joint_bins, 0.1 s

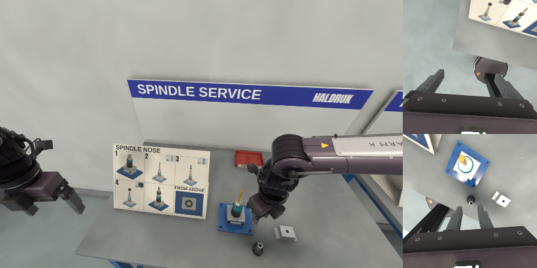R joints 119 49 -127 126 -67 7 -44, 384 -200 190, 0 0 -100, 44 -90 0, 32. L joints 0 131 0 127 -63 32 135, 362 363 314, 0 0 -100, 0 -100 0, 110. Torso joints 838. Base. Camera 142 -2 714, 80 -3 -61, -3 -100 0

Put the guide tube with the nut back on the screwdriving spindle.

121 130 127 129 130 120 113 75 127 128 128 128 128 127 128 255 129 128 128 128
